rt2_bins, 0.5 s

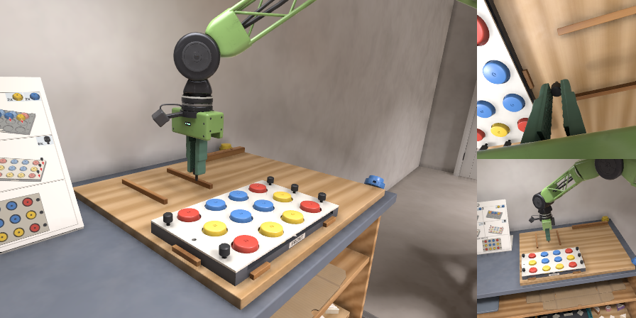R 1118 79 75, 0 0 -100, 75 -67 0, 15. Base. Camera 1042 732 301, -2 -96 -28, -100 1 5

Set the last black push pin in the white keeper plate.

0 118 221 128 128 128 128 239 128 128 128
